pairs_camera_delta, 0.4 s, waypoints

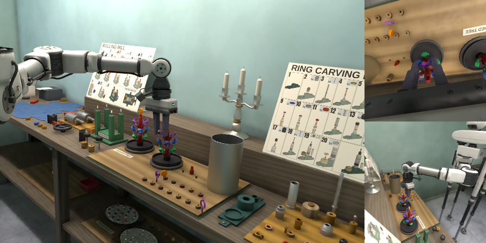R -75 37 1067, -3 97 23, -77 -17 61, 29. Camera 461, 7 -96 -27

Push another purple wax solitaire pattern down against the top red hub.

position x=-9 y=-13 z=-22 rotation rx=+0.0 ry=+0.6 rz=-1.0
